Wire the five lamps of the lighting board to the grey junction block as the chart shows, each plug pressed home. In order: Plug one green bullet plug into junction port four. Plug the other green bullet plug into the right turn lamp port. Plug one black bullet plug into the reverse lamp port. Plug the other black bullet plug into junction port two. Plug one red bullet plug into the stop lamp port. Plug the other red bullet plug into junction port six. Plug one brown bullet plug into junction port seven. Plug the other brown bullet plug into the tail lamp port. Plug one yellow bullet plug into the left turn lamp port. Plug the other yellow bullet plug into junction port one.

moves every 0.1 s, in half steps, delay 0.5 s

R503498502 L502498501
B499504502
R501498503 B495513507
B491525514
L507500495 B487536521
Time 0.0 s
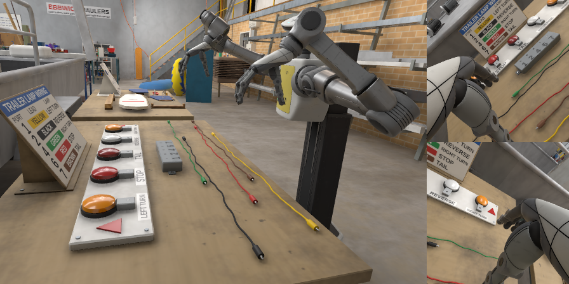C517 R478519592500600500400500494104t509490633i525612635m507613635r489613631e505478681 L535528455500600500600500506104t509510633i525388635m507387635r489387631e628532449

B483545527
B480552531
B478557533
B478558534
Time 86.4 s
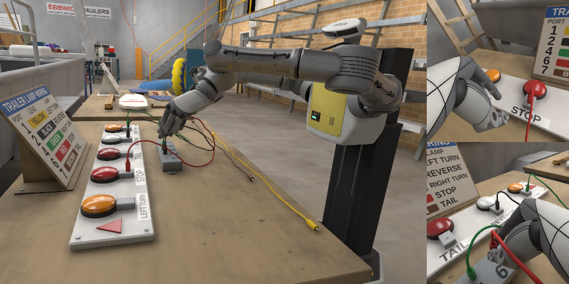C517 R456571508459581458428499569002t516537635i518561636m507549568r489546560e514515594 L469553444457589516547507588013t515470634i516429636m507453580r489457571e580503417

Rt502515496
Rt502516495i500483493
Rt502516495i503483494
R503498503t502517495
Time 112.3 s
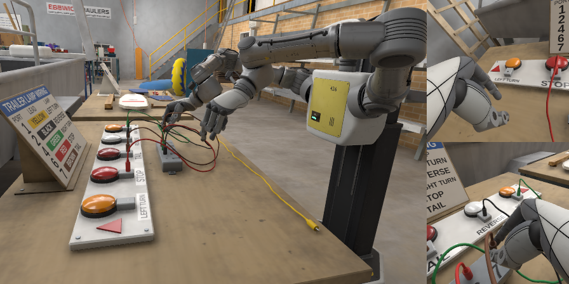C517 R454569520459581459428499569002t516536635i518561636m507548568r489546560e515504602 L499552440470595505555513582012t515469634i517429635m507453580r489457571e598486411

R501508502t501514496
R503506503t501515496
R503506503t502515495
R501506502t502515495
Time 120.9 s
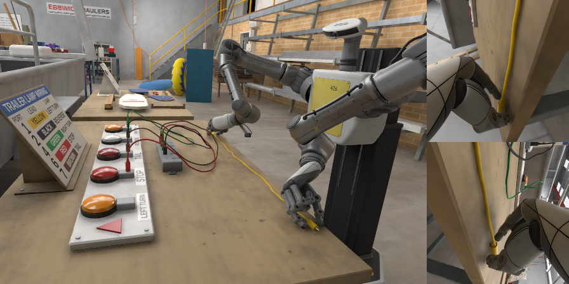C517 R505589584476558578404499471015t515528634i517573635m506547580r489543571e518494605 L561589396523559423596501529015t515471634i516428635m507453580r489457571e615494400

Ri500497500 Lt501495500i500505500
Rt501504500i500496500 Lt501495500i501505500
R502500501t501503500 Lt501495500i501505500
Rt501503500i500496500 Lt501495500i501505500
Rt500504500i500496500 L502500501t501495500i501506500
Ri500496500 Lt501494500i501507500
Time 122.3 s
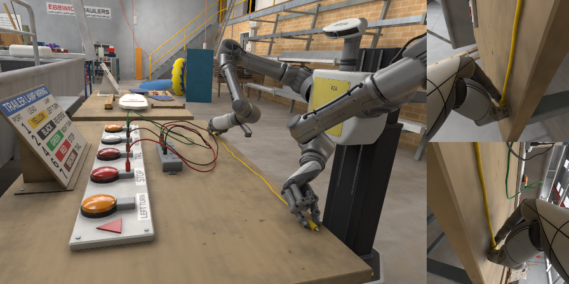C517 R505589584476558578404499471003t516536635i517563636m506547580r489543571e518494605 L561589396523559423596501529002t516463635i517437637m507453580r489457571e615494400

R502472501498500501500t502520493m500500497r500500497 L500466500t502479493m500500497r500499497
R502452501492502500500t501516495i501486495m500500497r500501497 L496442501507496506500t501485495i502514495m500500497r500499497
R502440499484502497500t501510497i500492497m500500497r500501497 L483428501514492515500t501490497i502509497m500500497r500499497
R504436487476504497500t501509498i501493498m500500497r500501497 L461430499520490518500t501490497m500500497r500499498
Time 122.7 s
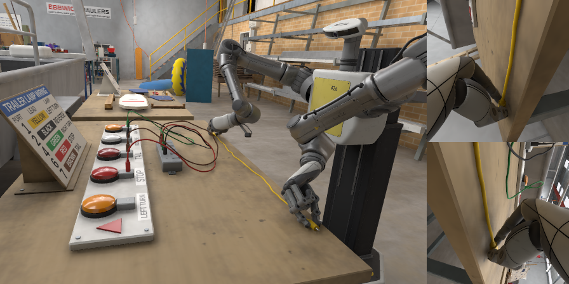C517 R505589584476558578404499471001t516537634i518561635m506547577r489544568e518494605 L561589396523559423596501529001t516463635i517438636m507453575r489457566e615494400

R504440474470504497500t501510497m500500497r500501497 L440442497523488521500t501489497m500499497r500499499
R503450463468506495500t501512497i501490497m500500497 L430458496525486522500t501490497i501510497r500498499
R504458459468506495500t501513496i501487496m500501497r500501498 L433468495525486522500t501489497i501511497
R504464459468506495500t501515495i502485494r500501499 L435472495524486524500t501487496i502513496e486496504
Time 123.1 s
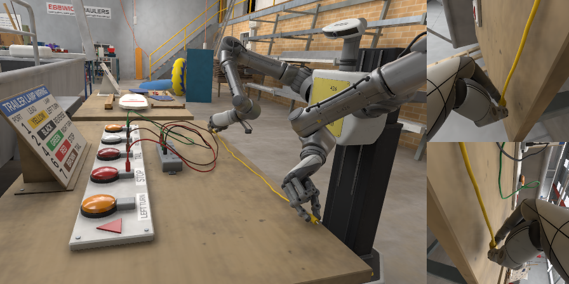C517 R504584584476560576404499471001t516538634i518562635m506547574r489544565e520489608 L560583396523561424595502530001t516462635i517438636m507453572r489456563e620491400

R506466460466504496500t502516494i503484493 L439474496526486524500t501485495i502515495e484496506
R506472460466504496500t502518494i503482493 L440476497526488524500t502483494i503517494e484496506
R505476462468506497500t502519493i503483493 L442476497524488524500t502481494i503518493e482502503
R505480462468506495500t502518493 L443478495524486524500t502480493i504520492
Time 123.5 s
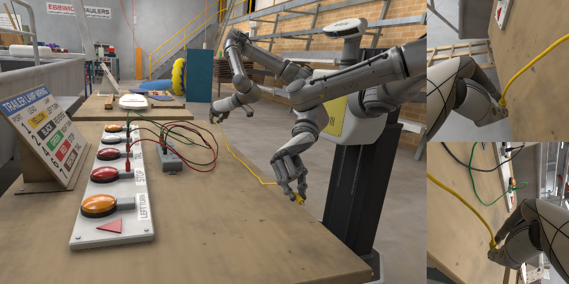C517 R505571577481577561403496476001t516538634i517563636m507547570r489545561e527479621 L547571396519578440590510542002t516462635i517437636m507452568r489454560e625487400

R506482460466504494500t501513496i502488496 L445480496524486524500t502480493
R506484460466504496500t501510497i502490497e505504518 L447480497524488524500t502480493
R505486462468506497500t501513496i502488496e502504513 L447480497524488524500t502480493i501520492
R508490461468506495500t501511497i502489496e498510512 L447480495526486524500t502480493
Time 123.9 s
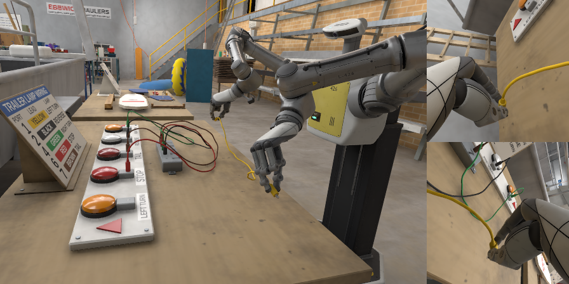C517 R506565567486590541402493481001t516538634i517562635m507548568r489546560e529477627 L533566395510590458583516553001t516462634i517437636m507452568r489453560e622486401

R506494460466504494500t501509498i501491497 L445480496526486524500t502480493
R506496460466504496500t501511497i502489497 L445482496524488524500t502480493
R506498460466506496500t501513496i502488496 L445482496524488524500t502480493
R508500459466506496500t501511496i501489496 L442484497524486524500t502480493
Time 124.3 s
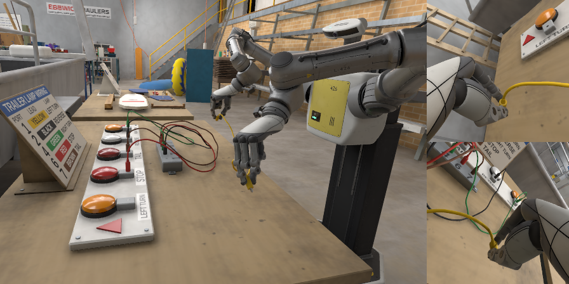C517 R507562557490598518401492486001t516538634i517563635m507548568r489546560e531478630 L519562395497597476574518565001t516462635i520438636m507452568r489453560e619487401

R507502456468504497500t501513496i501487495 L440488497525486522500t502480493
R507504454468504497500t501515495i502486495 L439494496524486524500t502480493
R507506454466504496500t502517494i503484494 L436500498526486524500t502480493
R508506452466504494500t502519493i503483493 L432510496526486524500t502480493e453528511
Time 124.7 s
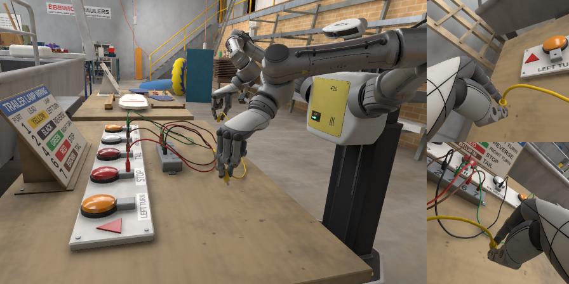C517 R509561546494600494401493492002t516538634i518563636m507548568r489546560e530481632 L506559395482598494564516575001t516462635i517438636m507452568r489453560e615490402

R507506448468506495500t502518493 L428518497524486524500t502480493
R508508444468506497500t502518494e479528473 L427528499522488523500t502480492
R508508444470504497500t502518494 L430534498519488520500t502480492
R510504453476502497500t502518494 L442530499512492514500t502480493
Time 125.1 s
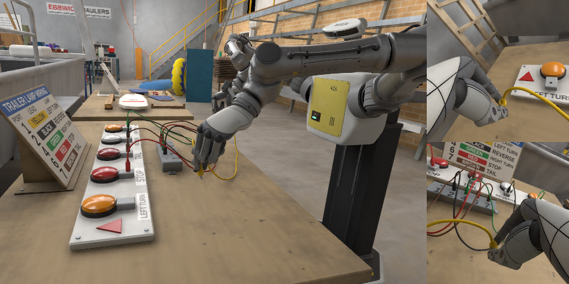C517 R510561535496596471400495497001t516538634i517562635m507548568r489546560e527486632 L492557394466594509553511584001t516462635i517438636m507452568r489453560e607495403

R508502465484502499500t502518493 L458522502t502480493
R505500483492502500500t501516495i502486495 L479510502501498504500t502480493
Rt501510497i502491497 L495502503t502480493
R501498502498500501500t500508498i501493498 Lt502482494i503517494
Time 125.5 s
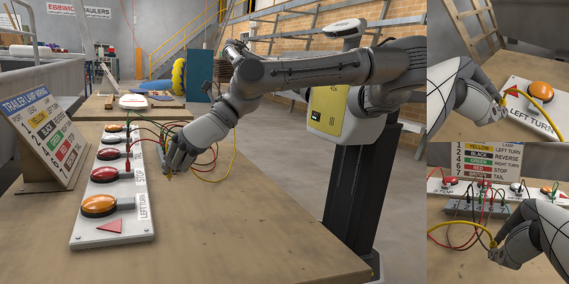C517 R511563522498586449400498502001t517538634i517562635m507548568r489546560e523492627 L475561394450584522543502590001t516462634i517438636m507452568r489453560e596503406

Rt500508498 Lt501488496i502511496m500500499
Rt501508498 Lt501490497i501509497
Rt500508497 Lt501490497i501510497
Lt501490497
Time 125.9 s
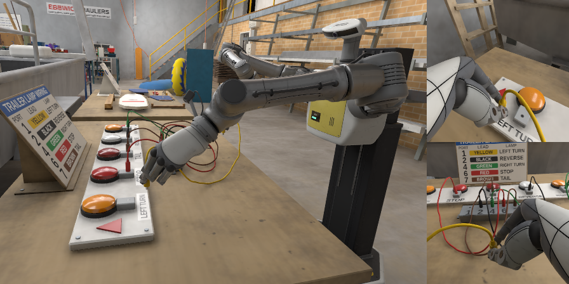C517 R512563515498581441400500504001t516538634i517562635m507548568r489546560e521495623 L467565393446580525540499591001t516462634i517438636m507452568r489453560e591507408

Lt501490497m500500501
hold
hold
Rt500508498
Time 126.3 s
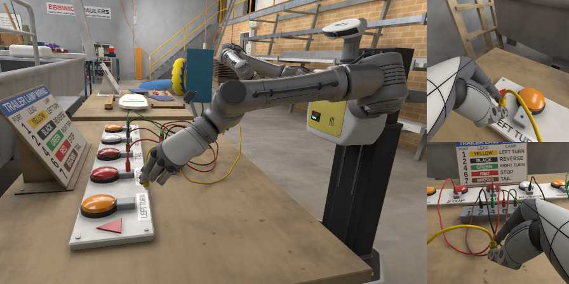C517 R512563515498580440400500503002t516537634i517563635m507548568r489546560e521495624 L467565394445580524540500592001t516462634i517437636m507452567r489453560e591507408

hold
hold
hold
L488498511
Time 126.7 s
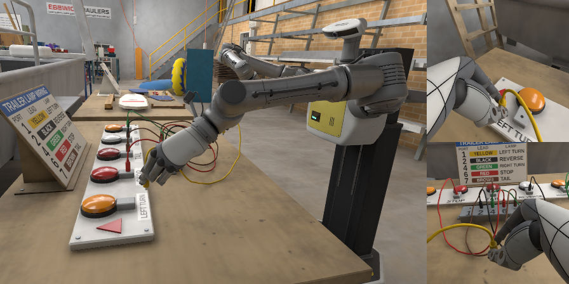C517 R512563515498580440400500503002t516537634i517563635m507548568r489546560e521495624 L467565394445580524540500591001t516462634i517437636m507452568r489453560e591507408

L472502517t501487496i502514495
L460508521t501486496i502515495
L457512525t501486496
L464520523t502484495i503516494
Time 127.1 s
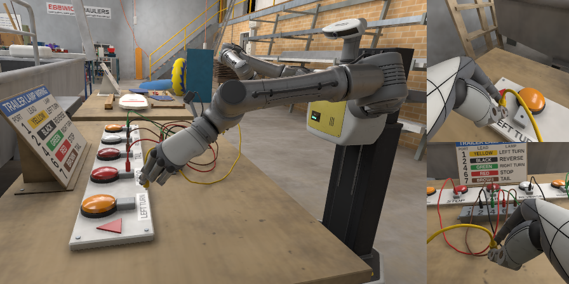C517 R512563515498580440400500503002t516537634i517563635m507548568r489546560e521495624 L467565394445580524540500591001t516462634i517437636m507452568r489453560e591507408

Rt500508498i501492497 L474528517t502481494i504519493
Rt500508498 L486528511t501483494i503517493m500500499
Rt500508498 L497522503t501485495i501514495
Rt500509498 L503516503t501485496
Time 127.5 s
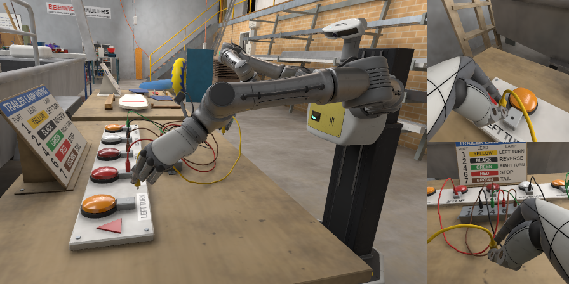C517 R512563515498580441400500504002t516537634i517563635m507548568r489546560e521495624 L459567398446580525541499591001t516462635i517438636m507452568r489453560e583510413

Rt500509498 L504510501t501485495
Rt500509498 L503508503t501485495
Rt500509498 L501506502t501485495
Rt500509497 L501504502t501486495
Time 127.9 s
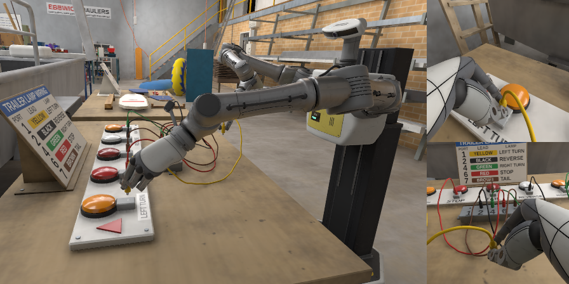C517 R512563515498580440400500503002t516537634i517562635m507548568r489546560e521495624 L455574400446580524541500591001t516462635i517438636m507452567r489453560e578515416

Rt500509497 L503506503t501483494i503517493
Rt500509497 Lt502480493i504520492
Rt500508498 Lt502477492i504522491
Rt500508498 Lt503474490i504525489
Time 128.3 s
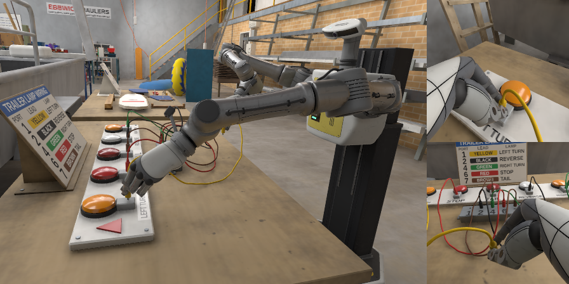C517 R512563515498580440400500503002t516537635i517562635m507548568r489546560e521495624 L455576400445580524540500591001t516462635i517438636m507452567r489453560e578516416

Rt500508498 Lt503472488i504527487
Rt500509498 Lt503471488i505529487
Rt500509497 Lt503471488
Rt500509497 Lt503471488
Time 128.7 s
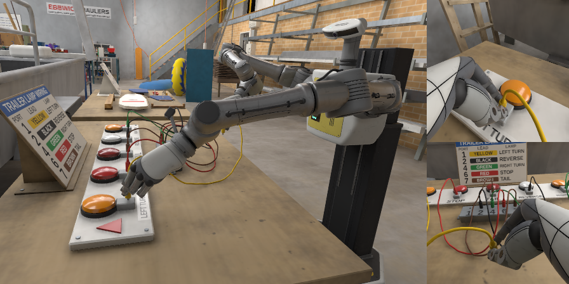C517 R512563515498580440400500503002t516537634i517562635m507548568r489546560e521495624 L455576400445580524540500591001t516462635i518438636m507452567r489453560e578516416

Rt500509497 Lt503471487
Rt500509498 Lt503471487
Rt500509498 Lt503471487
Rt500509498 Lt503471488i505529486
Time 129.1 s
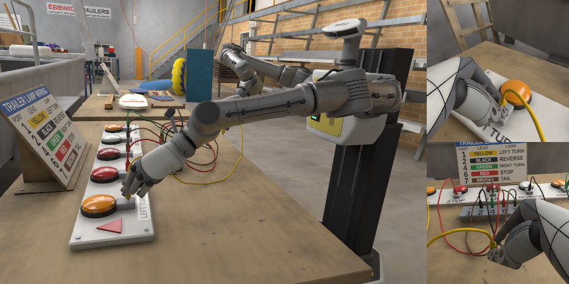C517 R512563515498580440400500503002t516537635i517562635m507548568r489546560e521496624 L455576400445580524540500591000t517461634i518438636m507452567r489453560e578516416

Rt500509497 Lt503471488
Rt500509497 L501504502t503471488
Rt500509497 L501508502t503471487
Rt500509498 L501512502t503471488
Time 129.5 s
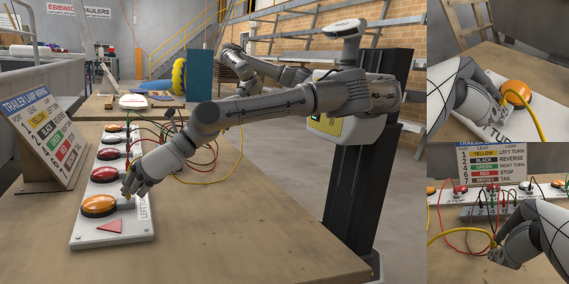C517 R512563515498580440400500503002t516537635i517562635m507548568r489546560e521496624 L455576400445580524540500591000t517461634i518438636m507452567r489453560e578516416

Rt500509498 L501516502t503471488
Rt500509498 L501516502t503471488
Rt500509497 L503516503t503471488
Rt500509497 L503518503t503471488
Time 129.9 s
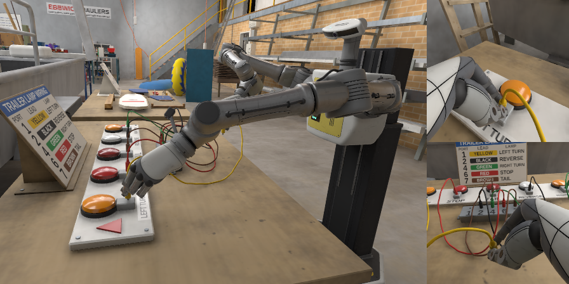C517 R512563515498580440400500503002t516537634i517562635m507548568r489546560e521495624 L455576400445580524540500591000t517461634i517438636m507452567r489453560e578516416

Rt500509497 Lt503471488
Rt500509498 L501518502t503471488
Rt500509498 Lt503471488
Rt500509497 L501520502t503471488
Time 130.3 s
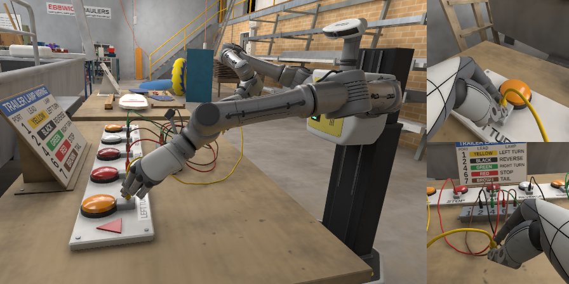C517 R512563515498580440400500503002t516537635i517562635m507548568r489546560e521496624 L455577400445580524540500591000t517461634i517438636m507452567r489453560e578517417

Rt500509497 Lt503471488
Rt500509497 L503512503t503471488
Rt500509498 Lt503471488
Rt500509498 Lt503471488
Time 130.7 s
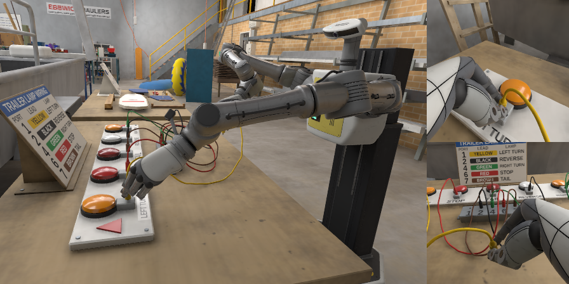C517 R512563515498580440400500503002t516537635i517562635m507548568r489546560e521496624 L455578400445580524540500592000t517461634i517438636m507452567r489453560e578518417

Rt500509497 Lt503471488
Rt500509497 Lt503471488
Rt500509497 Lt503471488
R497496497t500509498 L501510502t502481493i504519492
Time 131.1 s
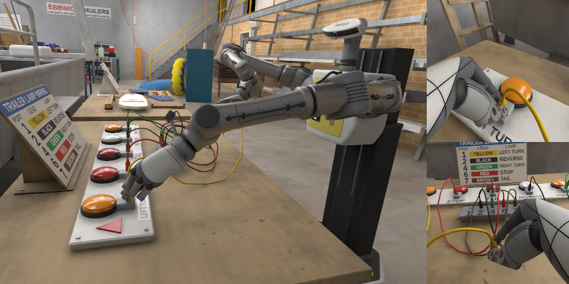C517 R512563515498580440400500503002t516537635i517563635m507548568r489546560e521496624 L455578400445580524540500592000t517461634i517438636m507452567r489453560e578518417

R486490485t500509498 L501504502t501495499i501505499
R473484471500502500500t500509497 L501500504t500501500i499500500
R466480461500506500500t500509497 Li498500500
R463478458500512500500t500509497 L506496502t500501500i499500500
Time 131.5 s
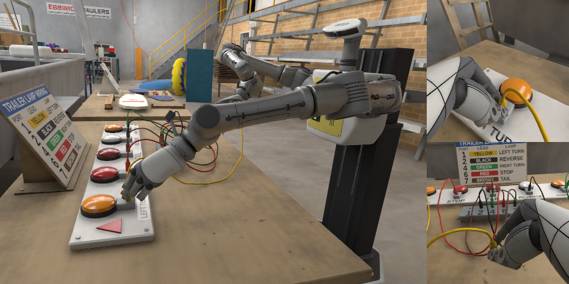C517 R512563515498580440400500503002t516537634i517563635m507548568r489546560e521496624 L455578400445580524540500592000t517461634i517438636m507452567r489453560e578518417

R466478461500522500500t499509498 L515480498i500500499
R471478464500532500500t499509498 L525458493t499503500i499497499
R476478468499536502500t500510497i502491497 L530434490t499506500i499493499m500501505r500502504
R478482468499538502500t500512496i502489497 L534422491r500501505
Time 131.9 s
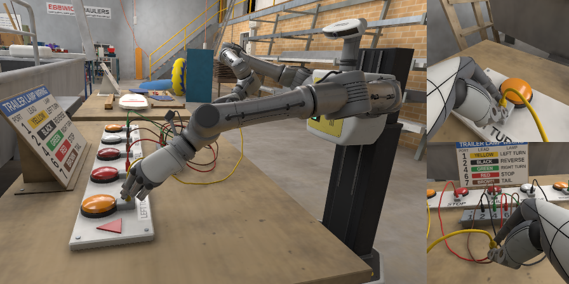C517 R507560509497580441400500505002t516537634i517563635m507548568r489546560e520495619 L455578400445580524540500592003t516463635i517436636m507452567r489453560e578517417

R478486470499538502500t500514495i502487496e502492417 L549422498m499501508r500501506
R478490470499538502500t500515495i502485495 L566428503i500499500m499500504r500501506
R478492470499538502500t501517494i503483493 L584442506r500501505
R479494473500538500500t501518494i503482493 L595458510m500500502r500501504
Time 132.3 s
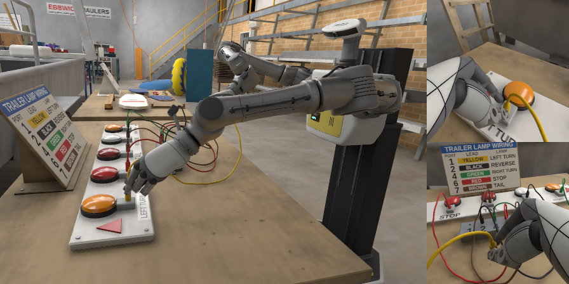C517 R499556501485581443403500526002t516537635i517562635m507548568r489546560e518493605 L459570398445580524540500592008t516467635i517433635m508452568r489454561e582512413

R479498473500536500500t501518493 L598470513501502498500r500501502
R477502472499536502500t501518493 L600474513m500500502
R478506470499538502500t501518493 L602476514m500500502
R479510471499538502500t500516494i502485494 L602476514m500500502e587480482
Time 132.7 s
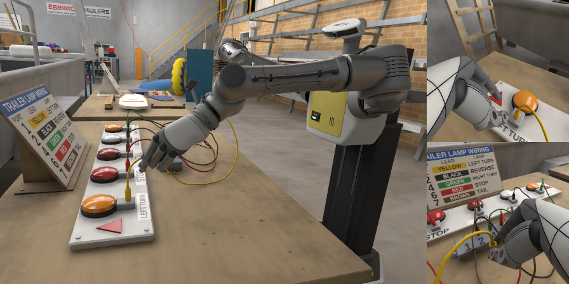C517 R493554494469580449415500552001t516538634i518562635m507548568r489546560e519492588 L472556397445580524540501592012t515470635i516429635m507453575r489456569e597500406

R479516473499536502500t501518494i503483493 L600476513m500500502e585482488
R478524475500536500500t501518494 L592478513m500500502
R478530475500536500500t501518493 L580482513m500499502
R481534473499536502500t501519493 L560486510
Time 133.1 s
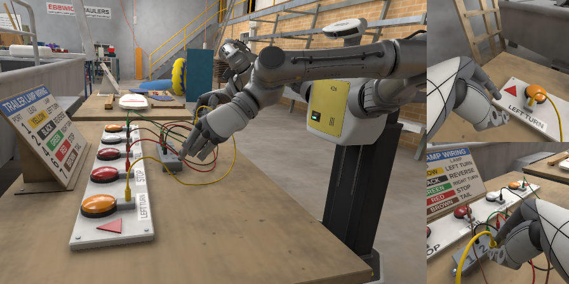C517 R487555488457581460432500573001t517538634i518562635m507548568r489546560e521494572 L494550399445580524540501592012t515470635i516429635m507453577r489457571e617494399

R480532475499530502500t501519493 L531492507
R485526481499522502500t501518494 L509496505
R492514493t501518494
R498502501499502502500t502519494
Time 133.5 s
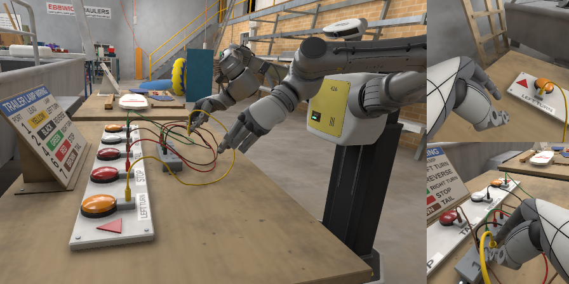C517 R482560482448581473455500589001t516538634i518562635m507548568r489546560e526501555 L513546401445580524540501592012t515470635i516429635m507453580r489457571e636492397

Rt501515495i501486495
Rt501510497i500492497m500501499
Rt501509498
Rt501509498
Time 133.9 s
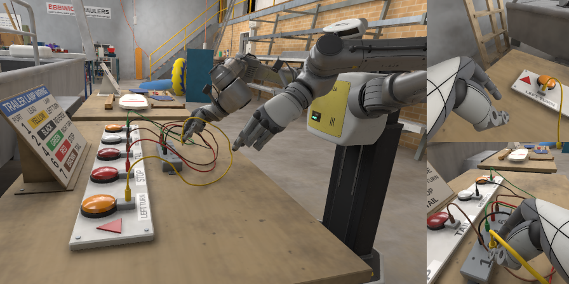C517 R479565478444581483471500596001t516538634i518562635m507548568r489546560e532508544 L517545402445580524541500591013t515470635i516429635m507453580r489457571e640492397

Rt501509498i501492498m500500501
Rt501509497
hold
Rt501510497i502490497
